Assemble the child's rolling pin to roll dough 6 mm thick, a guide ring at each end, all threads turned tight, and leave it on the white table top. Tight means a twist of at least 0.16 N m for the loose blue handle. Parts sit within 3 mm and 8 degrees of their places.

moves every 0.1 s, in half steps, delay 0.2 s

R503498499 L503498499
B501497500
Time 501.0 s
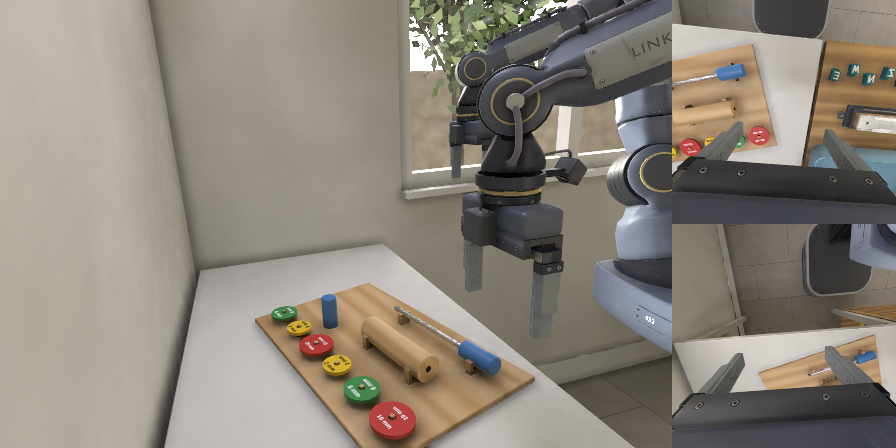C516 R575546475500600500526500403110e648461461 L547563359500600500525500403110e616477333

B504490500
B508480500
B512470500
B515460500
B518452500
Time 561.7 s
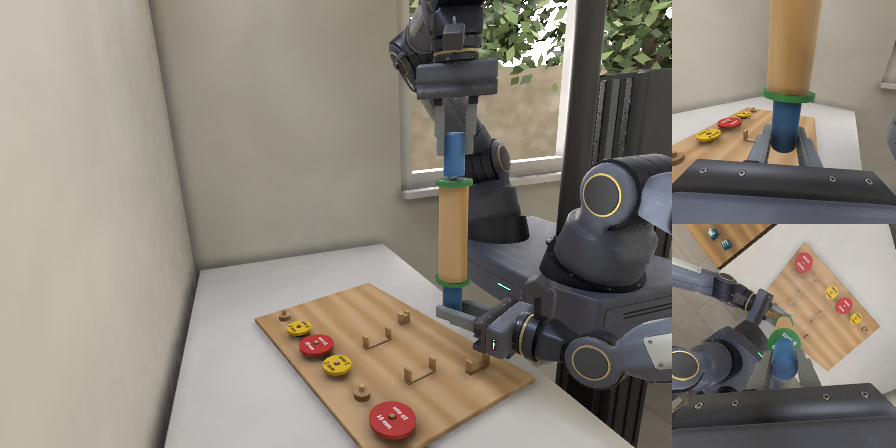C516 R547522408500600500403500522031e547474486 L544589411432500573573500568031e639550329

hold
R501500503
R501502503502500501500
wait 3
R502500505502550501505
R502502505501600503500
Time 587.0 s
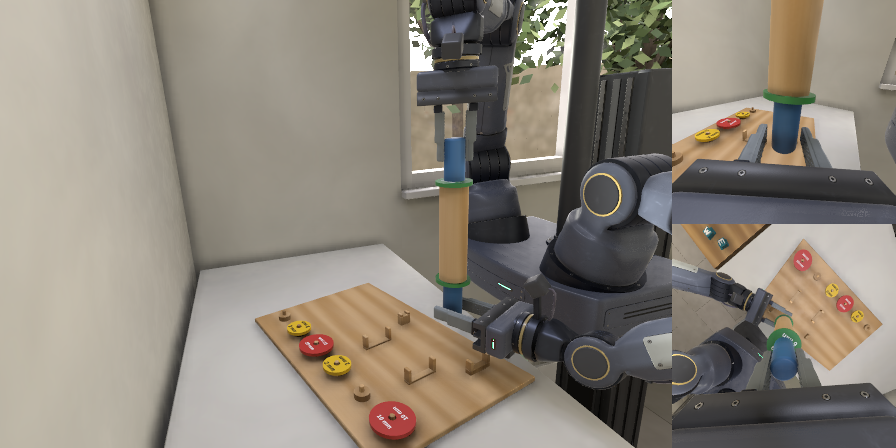C516 R547525408500600501403500525031e586463476 L544588412432500573573500568052e639550329

hold
hold
hold
L501494503
L501486503
L501464503
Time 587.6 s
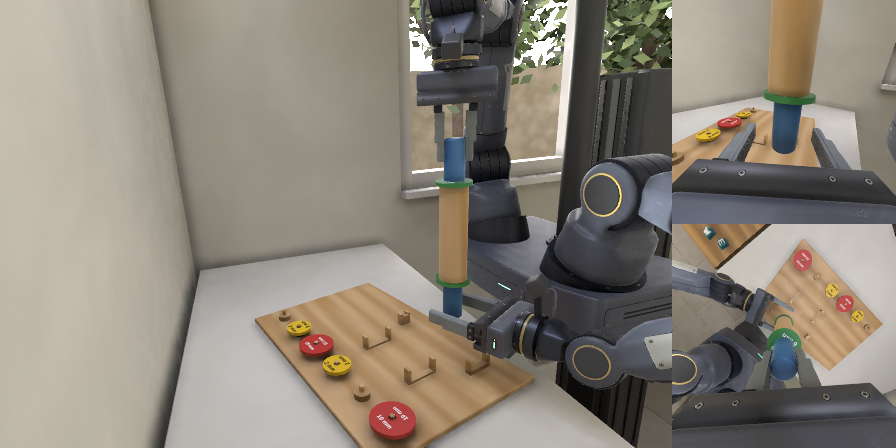C516 R547525408500600501403500524031e586463476 L544588411431500573573500569076e639550329

L502444501e511460501
L501430503e515452501
L501422503
L502420501
L502420501
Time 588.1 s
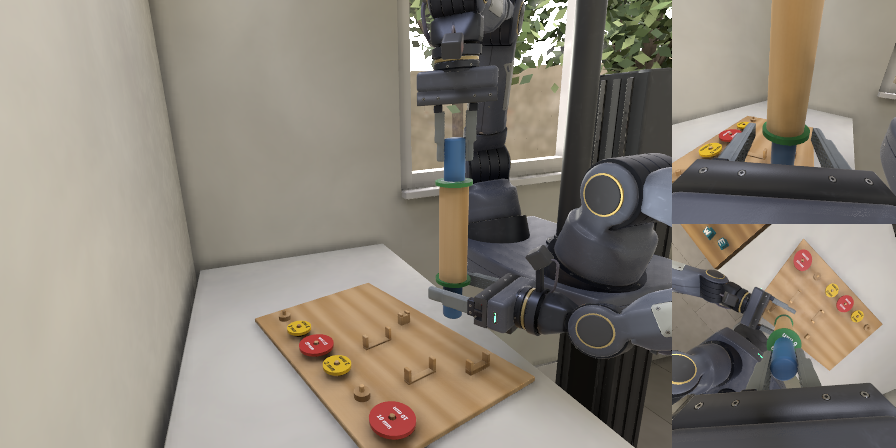C516 R547525408500600501403500524031e586463476 L544576411432500573573500568076e641542329

L501424503501500503500
L503432504
L503456504
L501476503
L502490501
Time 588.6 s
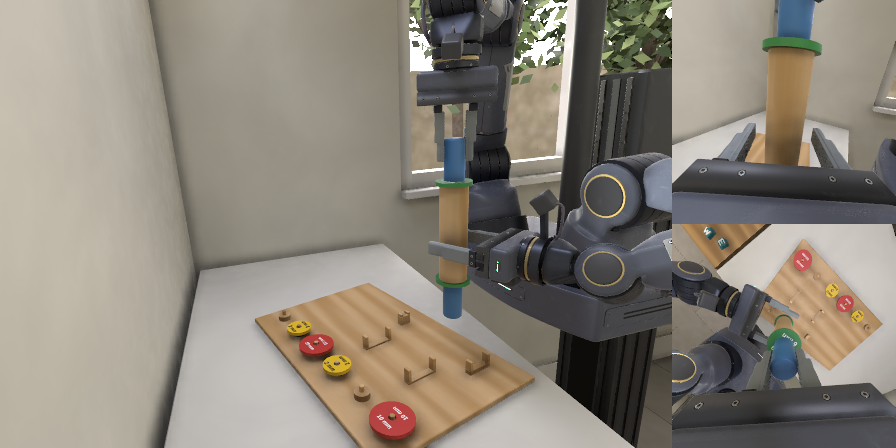C516 R547525408500600501403500524031e586463476 L544557411432500573573500568076e645525332

L502496501
hold
L501498503500500500460
L501498503500500500460
L501498503500500500460
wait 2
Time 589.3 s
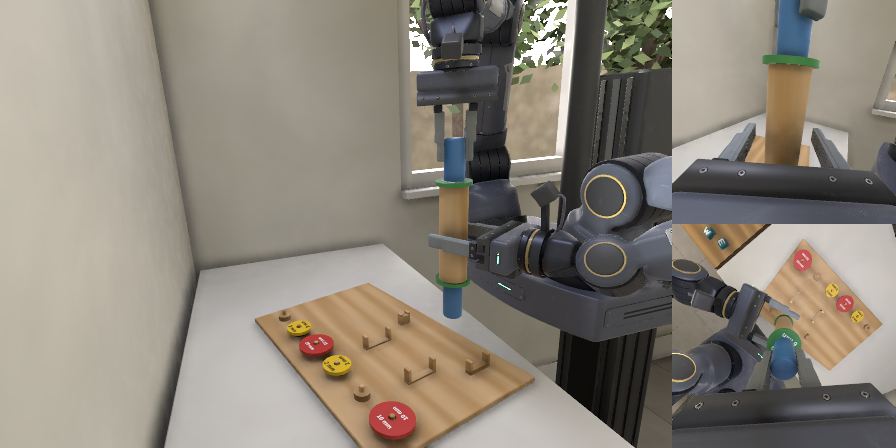C516 R547525408500600501403500524031e586463476 L544555411432499573573500568076e645523332

L503500504500500500460
L503500504500500500460
L501500503500500500490
L501498503498500499490
L501498503498500499490
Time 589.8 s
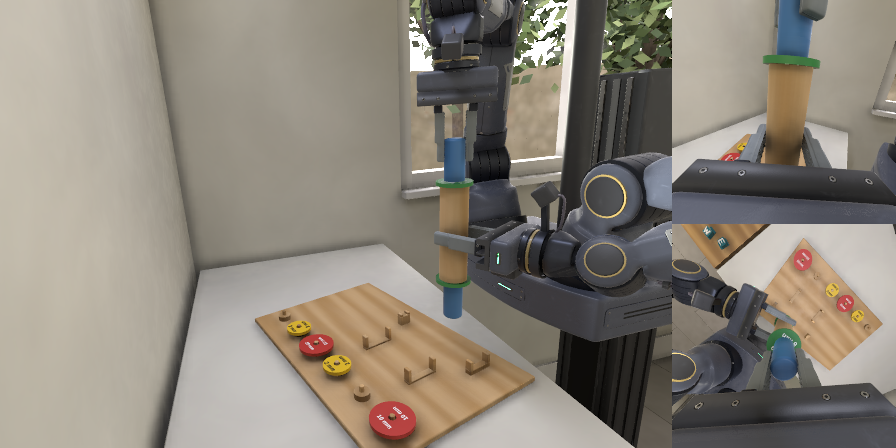C516 R547525408500600501403500524031e586463476 L544555411432499573573500568044e645523332

hold
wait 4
R501496503500502500525
hold
hold
hold
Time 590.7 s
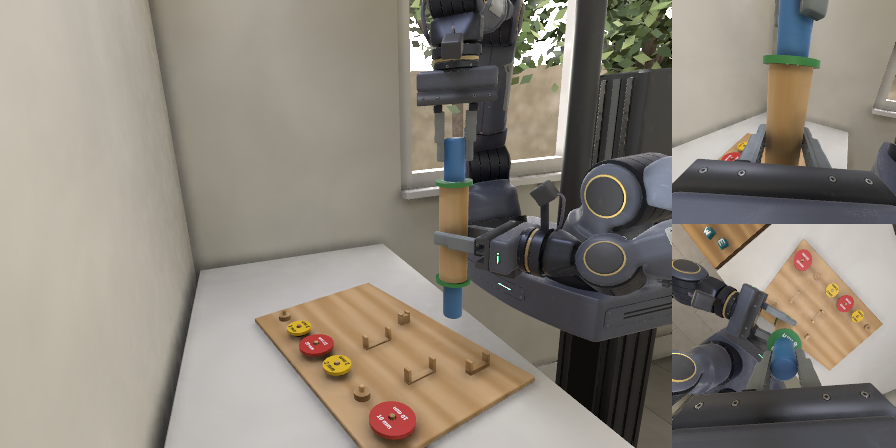C516 R547525408500600501403500525031e586463476 L544555411432500573573500568044e645522332

hold
hold
hold
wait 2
R503494504499498502500
R503482504497496501500
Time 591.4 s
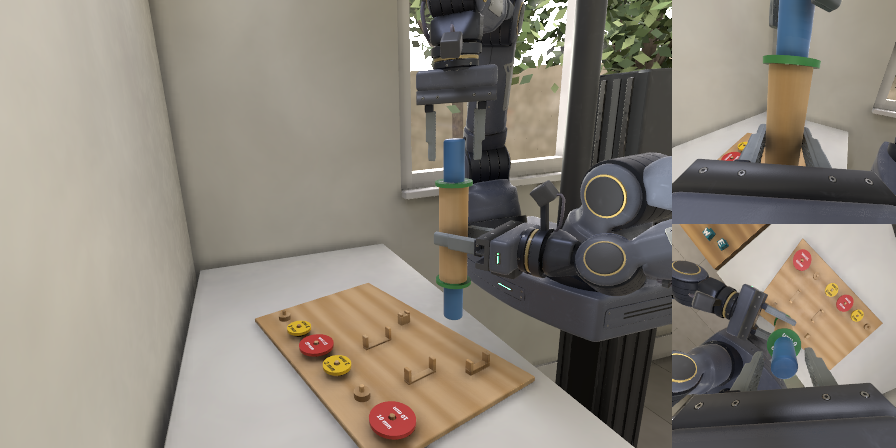C516 R547524408500600501403500525056e586463476 L544555411432500573573500568044e645522332

R503466504498494499500
R499452506500492500500
R495442513500490500500
R490446531498490499500 L499498511498504499500
R480460555 L492500523493510496500
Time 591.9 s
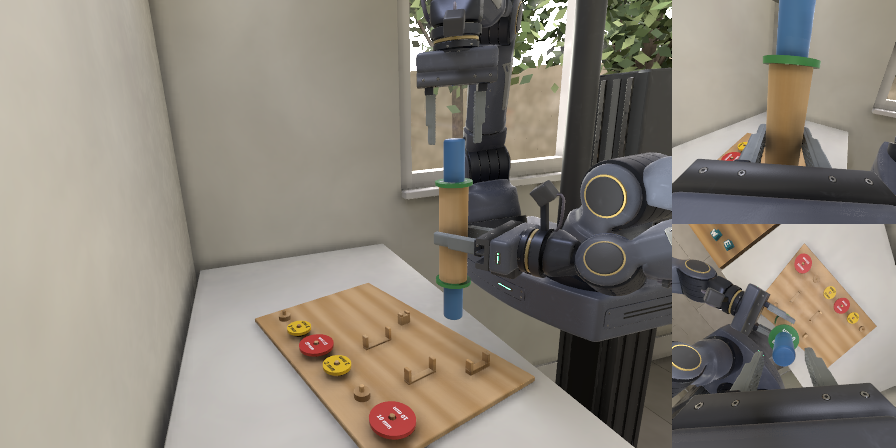C516 R546517409500600500402500520056e586463477 L544555411432500573573500568044e645522332

R469472576500498500500 L487502538489516492500
R464482587 L480504551484522487500
R461486592 L476506559480526487500
R461486592 L474506563478528486500
R463486593 L476508564477528488500
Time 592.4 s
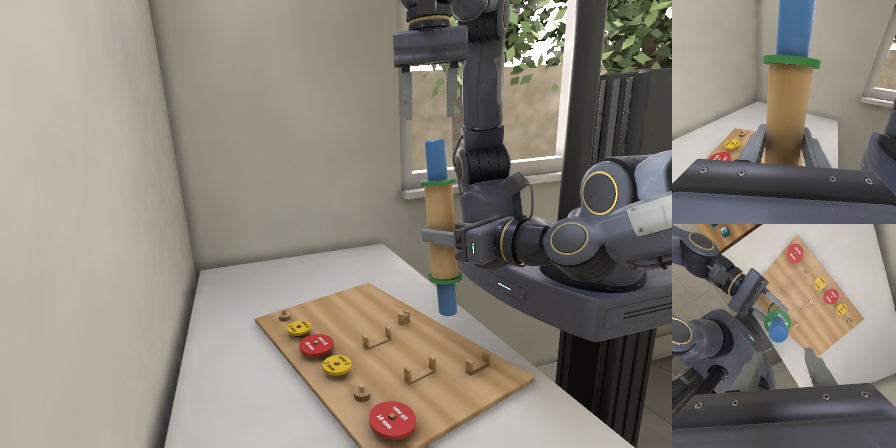C516 R539508425500600499401500516056e584460488 L540556420443512581582500558044e633515331

R462484595 L475510566475530487500
R463484593 L475510566476530490500
R463486593 L472510567475530491500
R463486591 L473514565474530493500
R463486593 L474514568472530492500
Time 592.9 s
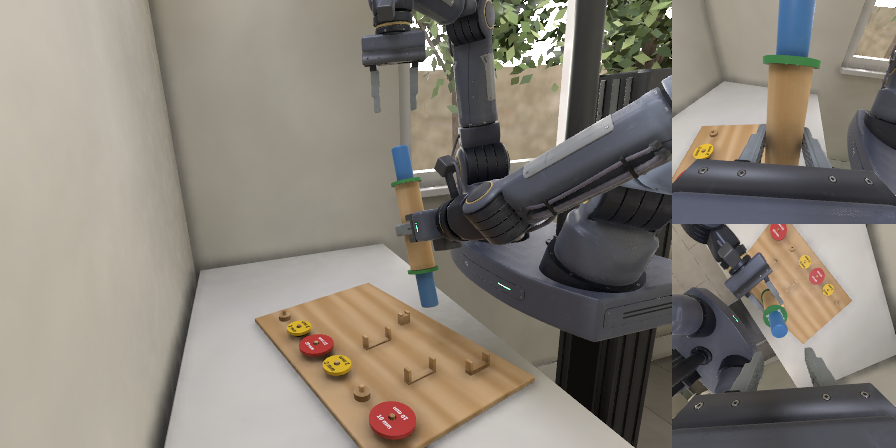C516 R529505449500600499401500517056e582458505 L533560436468535588594500534044e603496341

R461486592 L472516567471530494500
R461486592 L472516567472530497500
R463484593 L472520567471532499500
R465486588 L473520565472530501500
R467488580 L471522564471532503500e429500589
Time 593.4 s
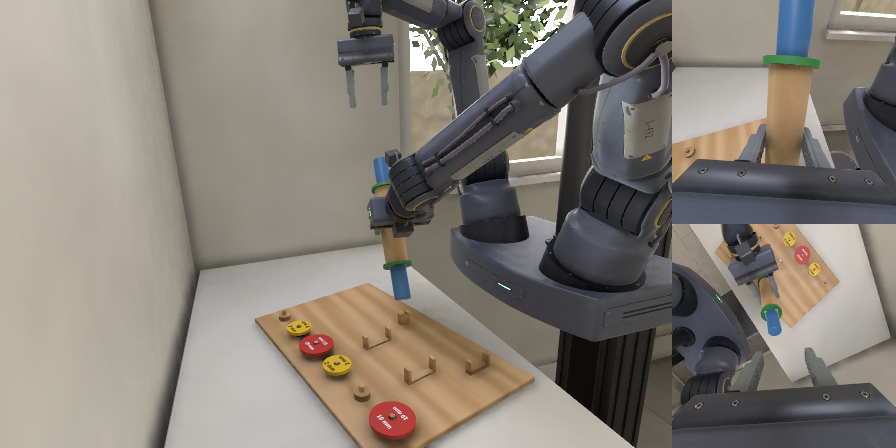C516 R518501474500600499401500517056e581458517 L525565453495558581600500507044e578485361

R474490568 L468524565471532503500e431508593
R483492545 L468526562470532505500
R491494525 L468526562471532508500
L468528560470532509500
L467530559471534512500
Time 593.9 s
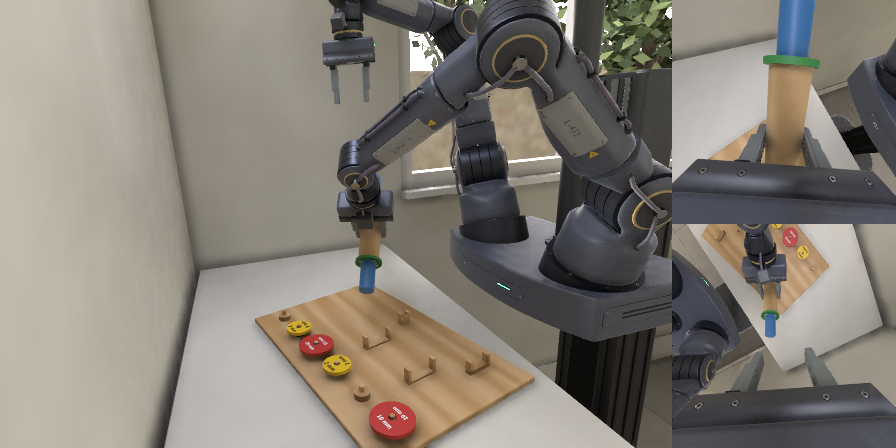C516 R511499491500600499401500516056e581459522 L517572470514578561597500477044e560486386

L465532558471536512500
L465534554472534515500
L465538554473534517500
L466538552474536520500
L466540552475536521500
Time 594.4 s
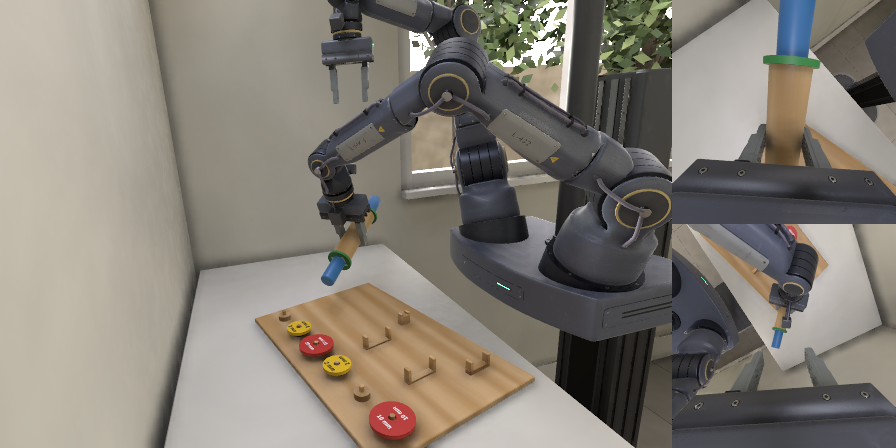C516 R511499491500600500401500517056e580459522 L507582486520592533586500448044e549494415

R503498499 L465542549476536524500
L468544544478536525500
L471546539479534523500
L476550528485526519500
L485554515492516511500
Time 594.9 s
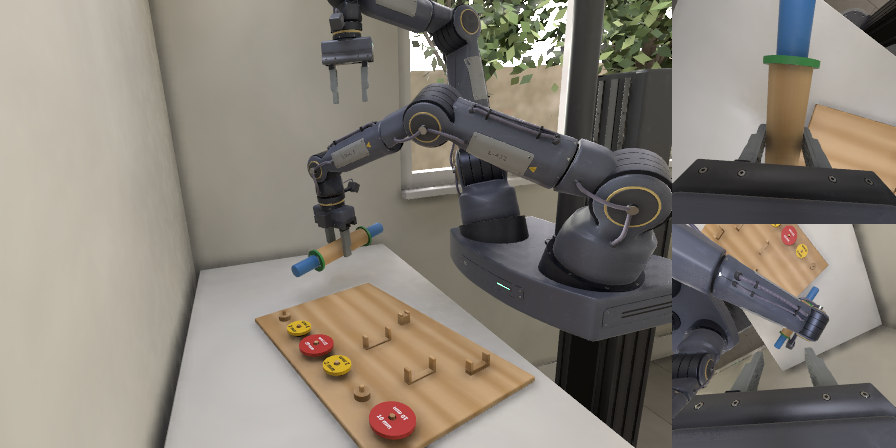C516 R510499492500600500401500517056e580459522 L498594499507600506564500423044e547508441

L495554506496508507500
L499548502
L503536499
L501524498
L501512498
